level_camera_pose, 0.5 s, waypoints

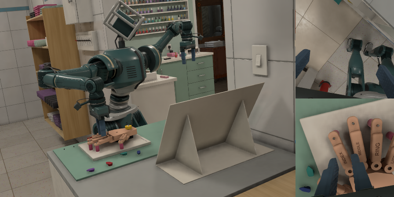R -244 435 1334, 1 100 0, -49 0 87, 23. L 226 250 1997, 0 100 0, -58 0 -81, 110. Base. Camera 529, -2 22 97, 99 11 0
R439609584501600500451500587023 L556563749500600500442500419110 B500500500

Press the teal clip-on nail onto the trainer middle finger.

R462613567500600500461500592023
